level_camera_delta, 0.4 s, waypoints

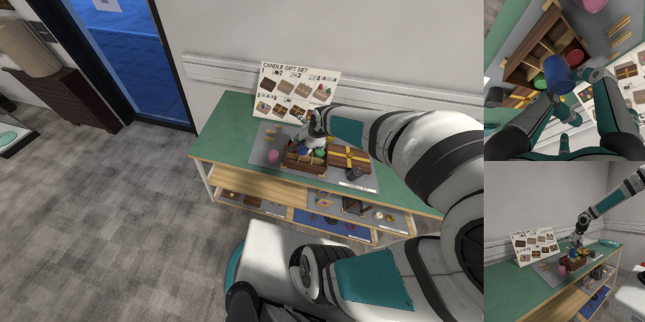R 281 532 457, 16 89 42, 35 -45 82, 158, tips 0 29 106, 29 -9 147, 69 95 129, -69 95 129, -29 -8 147. Base. Camera 697, 0 83 56, 100 0 0

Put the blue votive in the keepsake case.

R526512481500488499500i486501494m500500500r500500500l515502494 B500500500
